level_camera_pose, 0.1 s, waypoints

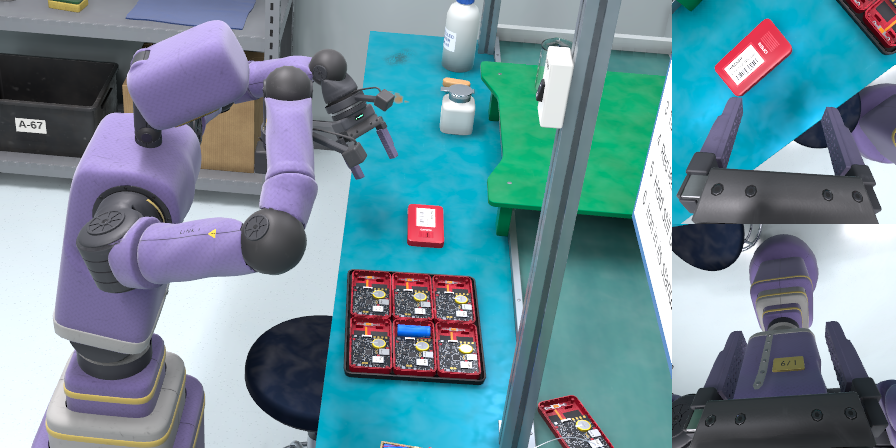R -28 876 1312, 0 100 0, -8 0 -100, 68. L 117 1000 1637, 49 80 -34, -74 17 -65, 68. Camera 1878, 3 57 82, 100 -5 0
R493719578500600500492500400068 L529750659549580466426517435068

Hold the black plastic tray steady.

R495724576500600500492500400033 L532753659542584466420517443068
